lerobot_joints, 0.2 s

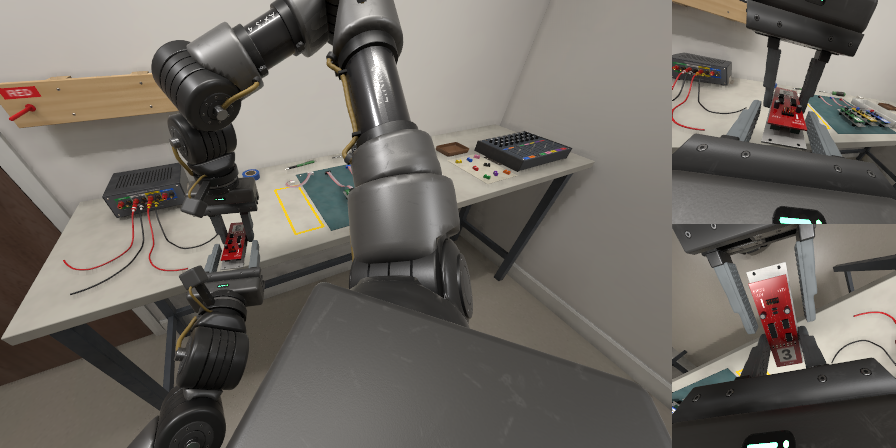R joints -28 137 29 127 -57 27 39, 409 -366 131, 0 0 -100, 86 50 0, 39. L joints 50 -16 -90 99 28 -45 -146, 395 -340 122, 50 -86 0, -86 -50 0, 62. Torso joints 600. Camera 81 -80 484, 28 -72 -64, -93 -36 0
{"right_j1.pos": -27.7, "right_j2.pos": 137.4, "right_j3.pos": 29.5, "right_j4.pos": 127.2, "right_j5.pos": -57.4, "right_j6.pos": 27.1, "right_j7.pos": 38.7, "right_grip.pos": 35, "left_j1.pos": 49.8, "left_j2.pos": -15.9, "left_j3.pos": -90.2, "left_j4.pos": 98.6, "left_j5.pos": 27.6, "left_j6.pos": -44.9, "left_j7.pos": -146.5, "left_grip.pos": 56, "t1.pos": 599.7}

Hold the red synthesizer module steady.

{"right_j1.pos": -27.7, "right_j2.pos": 137.4, "right_j3.pos": 29.5, "right_j4.pos": 127.2, "right_j5.pos": -57.4, "right_j6.pos": 27.1, "right_j7.pos": 38.7, "right_grip.pos": 26, "left_j1.pos": 49.7, "left_j2.pos": -15.8, "left_j3.pos": -90.3, "left_j4.pos": 98.6, "left_j5.pos": 27.6, "left_j6.pos": -44.9, "left_j7.pos": -146.5, "left_grip.pos": 23, "t1.pos": 599.7}
